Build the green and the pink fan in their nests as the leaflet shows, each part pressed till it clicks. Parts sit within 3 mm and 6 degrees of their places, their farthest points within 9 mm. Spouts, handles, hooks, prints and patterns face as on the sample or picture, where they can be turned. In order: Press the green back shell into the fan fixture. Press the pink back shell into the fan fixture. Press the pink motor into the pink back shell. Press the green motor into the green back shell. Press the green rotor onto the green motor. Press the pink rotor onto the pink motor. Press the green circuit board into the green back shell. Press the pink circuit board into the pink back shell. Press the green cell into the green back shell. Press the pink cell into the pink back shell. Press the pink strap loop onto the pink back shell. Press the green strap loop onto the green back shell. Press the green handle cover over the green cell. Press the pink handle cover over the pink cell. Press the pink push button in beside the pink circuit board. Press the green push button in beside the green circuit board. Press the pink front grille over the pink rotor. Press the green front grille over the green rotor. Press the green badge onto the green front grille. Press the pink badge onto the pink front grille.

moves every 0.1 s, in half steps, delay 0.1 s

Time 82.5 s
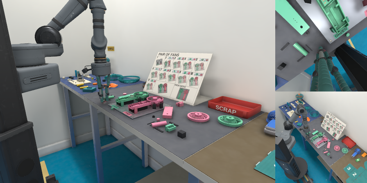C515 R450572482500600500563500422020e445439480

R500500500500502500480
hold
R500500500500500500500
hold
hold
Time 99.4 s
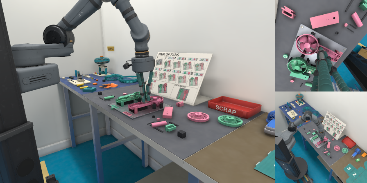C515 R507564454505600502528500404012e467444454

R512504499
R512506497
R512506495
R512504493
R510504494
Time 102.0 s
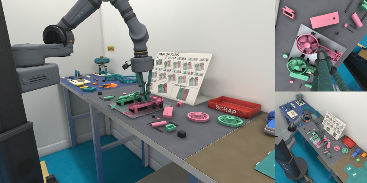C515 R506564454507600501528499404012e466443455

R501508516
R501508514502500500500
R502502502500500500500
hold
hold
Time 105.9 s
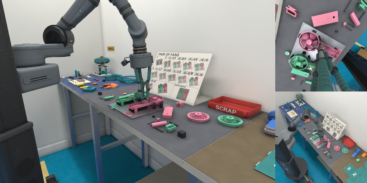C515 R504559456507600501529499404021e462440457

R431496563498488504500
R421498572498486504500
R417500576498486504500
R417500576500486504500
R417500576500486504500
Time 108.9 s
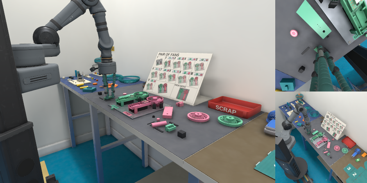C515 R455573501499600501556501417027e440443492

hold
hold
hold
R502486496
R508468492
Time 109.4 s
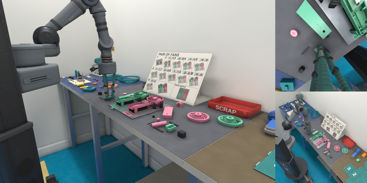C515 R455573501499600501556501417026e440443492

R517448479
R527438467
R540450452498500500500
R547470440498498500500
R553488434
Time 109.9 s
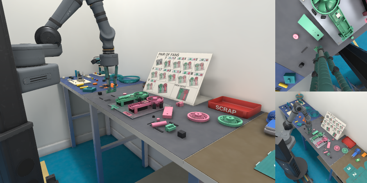C515 R460560494500600501556501417026e437434483

R555498433
R553502434
R549502438
R542506448
R532508458498498498500
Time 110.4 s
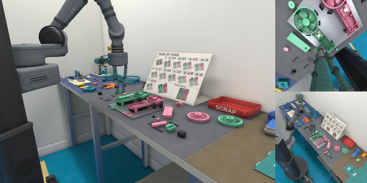C515 R474559477499600501557501418026e447434471

R521508475
R511506487
R504504496500500500500
hold
R500502500
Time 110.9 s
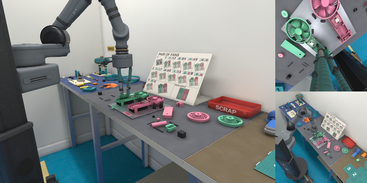C515 R480561470500600500558500418026e452436467

hold
hold
hold
R500506500
R500512500
R500512500
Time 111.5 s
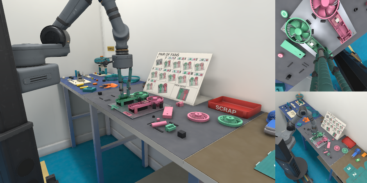C515 R480562470500600500558500418026e453436467

R500508502
R500504502
R502502502
R504500502
hold
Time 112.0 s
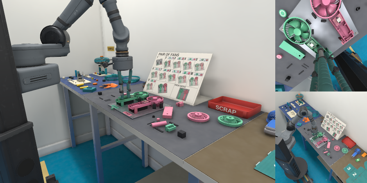C515 R480564470500600500558500418026e454438467

R502500500
R500504500
R500508500
R500510500
R500512500
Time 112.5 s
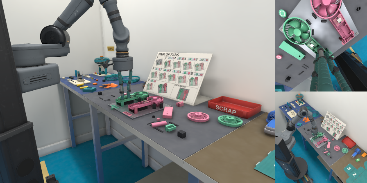C515 R480565470500600500558500418026e455438467

R500518500
R500520500
R500522500
hold
hold
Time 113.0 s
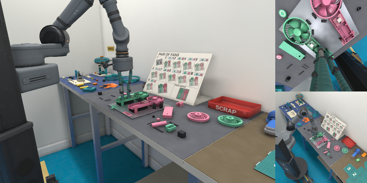C515 R480565470500600501558500418026e455438467

R500514500
R500508500
R500502500
R500498500
R500496500
hold
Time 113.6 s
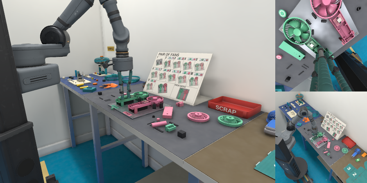C515 R480565470500600500558500418026e455438467

hold
R500500500500500500500
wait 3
R500500500500500500510
R500500500500500500509
hold
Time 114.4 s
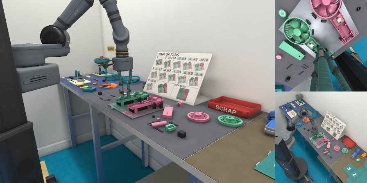C515 R480565470500600500558500418030e455438467

hold
R500498500
R498490498500504500500
R498480494500510500500
R495470486500518502500
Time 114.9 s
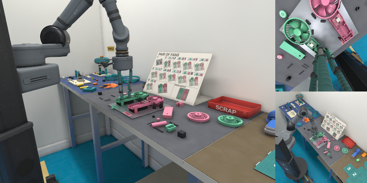C515 R480563470500600500556500417035e454437467

R491470480500526502506
R491480478500532500500
R491490480498532500500
R493498486498524500500
R496502492500512500500
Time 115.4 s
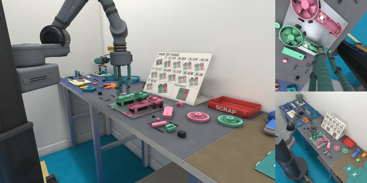C515 R478557465500600500534500406041e449433464

R498504496500504500500
hold
hold
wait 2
B499499500
B495492500
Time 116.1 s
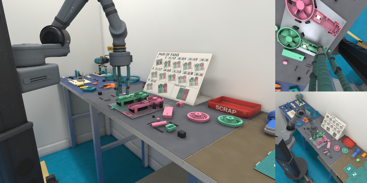C515 R477558464500600500530500405041e449433463

B489482500
B483471500
B477461500
B472454500
B469449501
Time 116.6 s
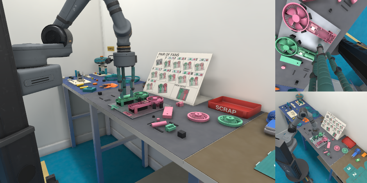C515 R485558454500600500530500405041e457433452

B468446501
B467445500
B467446500
B470449501
R500500500 B473454501
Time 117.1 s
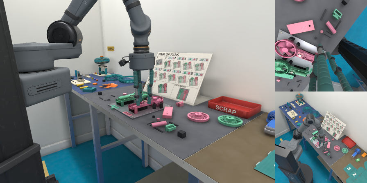C515 R504558426500600500531500405041e476433425

B477462500
B482471500
B488480500
B495491500
hold
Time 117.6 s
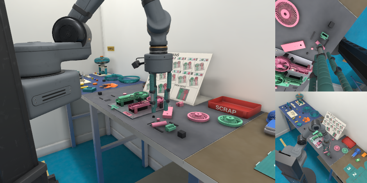C515 R517558408500600500531500405041e489433407

hold
hold
hold
hold
hold
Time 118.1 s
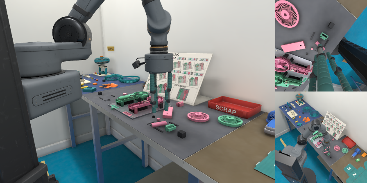C515 R518558408500600500531500405041e489433407

hold
R502512498
R502526496
R502540496
R500548498
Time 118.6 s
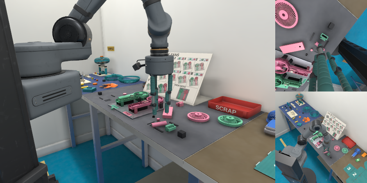C515 R518561408500600500531500405041e491435406

R500546500
R498540500
R500528500
R500518500
R500508500
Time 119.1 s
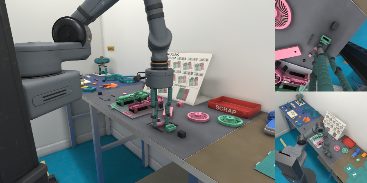C515 R518572407500600500531500405041e499443407

hold
hold
R500500500502500500473
hold
R500500500500500500500
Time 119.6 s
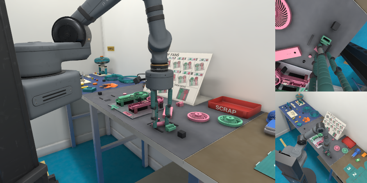C515 R518573407500600500531500405041e500443406

hold
hold
hold
hold
hold
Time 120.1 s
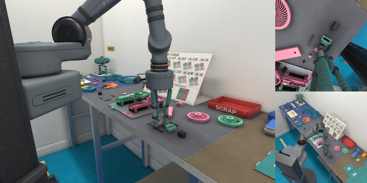C515 R518573407500600500531500405027e500443406

hold
hold
R498486504
R494468510500498500500
R487448525500494500500
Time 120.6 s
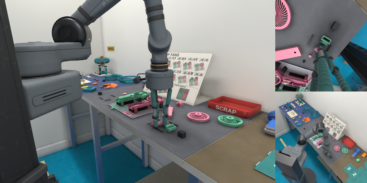C515 R518572408500600500531500405026e499443407

R478438539500490500500
R470450555500488500500
R463470570500484502500
R459488578500482502500
R459498578500482500500
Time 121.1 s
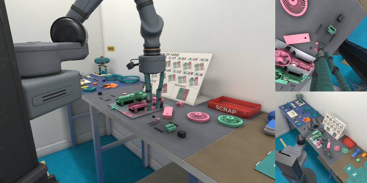C515 R511559420500600500540500408026e485433414

R457502578500482500500
R457502576500484500500
R463506568500486500500
R470508555502488500500
R480508537502490500500
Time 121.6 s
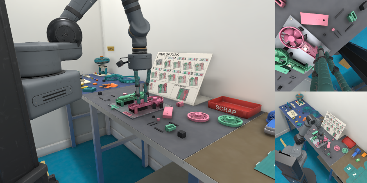C515 R500560440500600499554499416026e476434428

R489506523
R494504510
hold
R500502500
hold
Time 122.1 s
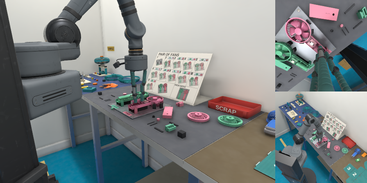C515 R497561446500600500557500418026e474435432

R502500500
R502500500500498500500
hold
hold
R500506500500500502500
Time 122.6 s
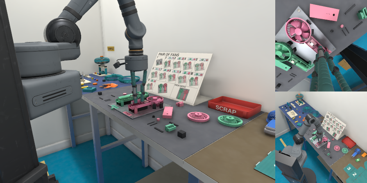C515 R497561446500600500558500419026e474435432

R500512498
R500514498
R500510500
hold
R502500502
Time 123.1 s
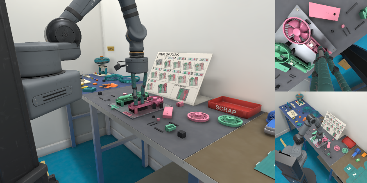C515 R497564445499600500558500419026e476437433

R502500502
R502500502
R502502502
R500504500500500500500
hold
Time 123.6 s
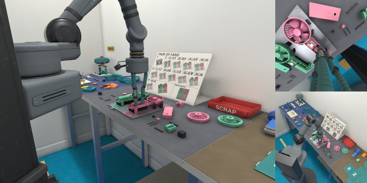C515 R497564446499600500558500418026e477437433

hold
hold
R500504500
R500510500
R500514500
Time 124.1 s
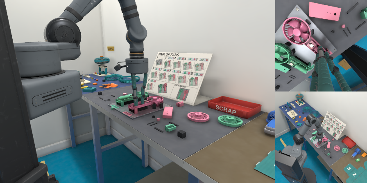C515 R497565446499600500558500419026e477438433

R500520500
R500522500
R500524500
hold
hold
R500518500
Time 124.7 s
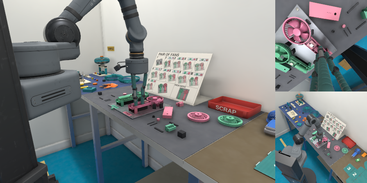C515 R497565446499600501558501418026e477438433

R500510500
R500504500
R500500500
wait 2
R502498500
hold
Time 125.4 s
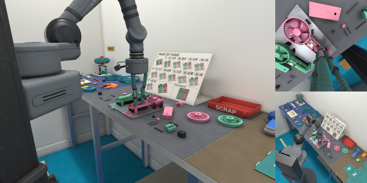C515 R497565446499600500558501419026e477438433

hold
R500500500
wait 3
R500500500500500500510
R500500500500500500509
hold
hold
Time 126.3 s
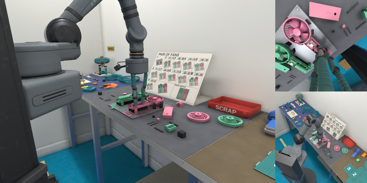C515 R497564446499600500558501418034e477438433

R500498500
R500490500
R502480500
R506472502
R516470505
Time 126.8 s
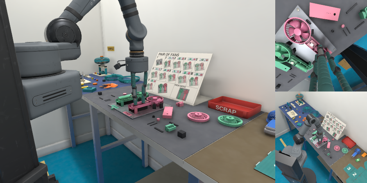C515 R497562446499600500558501418035e476436432

R533480511498498500500
R553490516498494500506
R571498523500492500500
R583500526502492500500
R587502528502492500500
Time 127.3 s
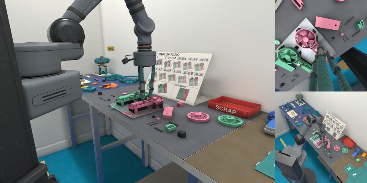C515 R508557449499600499561500421039e479436432

R589502528500492500500
R589502528500492498500
R591502530502492498500
R591506530502490498500
R585518526502492498500
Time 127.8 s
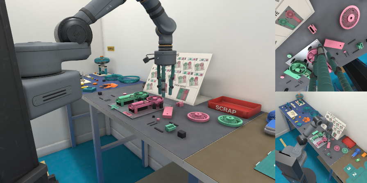C515 R532558457499600499567500426041e495447434

R575534525502494498500
R559540519502494498500
R539534514
R522522507
R508510504
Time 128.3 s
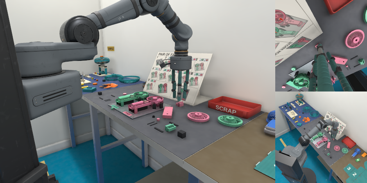C515 R550565463499600499571500430041e508462436

R502504502502498498500
hold
hold
R500506500
R500514500
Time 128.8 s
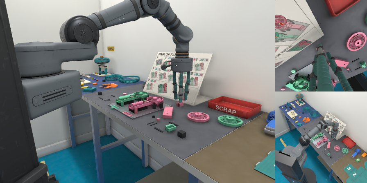C515 R551567463500600500572500430041e508463436

R502518502
R502518502502502500500
R500516500
R500512498500500500500
hold
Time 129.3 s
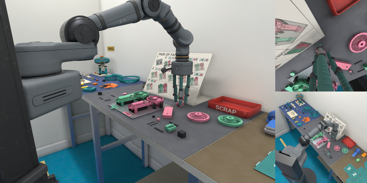C515 R551571463500600501571501430041e509466437

hold
R500500500500500500477
hold
hold
hold
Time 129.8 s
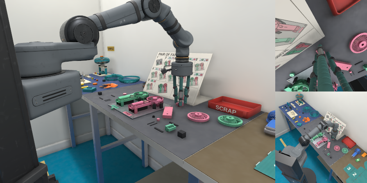C515 R551572463500600501571501430034e510467437

hold
hold
hold
hold
hold
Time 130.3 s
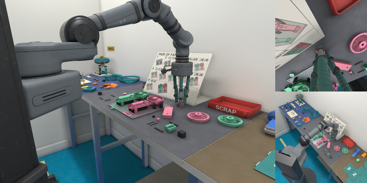C515 R551572463500600501571501430031e510466437

hold
R494486498500496500500
R486468495500490500500
R469442489500478500500
R449428482500464500500
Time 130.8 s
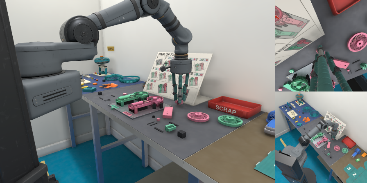C515 R549567463500600501575500434031e508463436

R425434475498450500500
R408454468498438502500
R400478464498430502500
R398494463498428502500
R396500463496428502500
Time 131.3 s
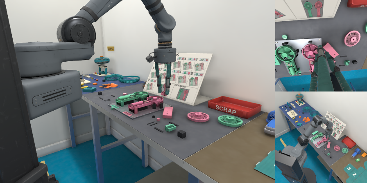C515 R527555455501600502598499482031e493442431

R396500465496428502500
R394500465498428502500
R398500465498430502500
R406502466498434502500
R419506470498442502500
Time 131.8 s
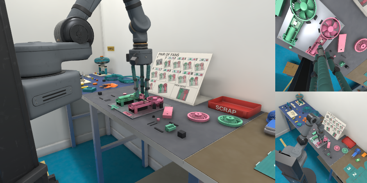C515 R500555445501600501589499546031e478431428

R439514479498458502500
R459520486500472502500
R478520493500484502500e497510512
R494514496
R498510500
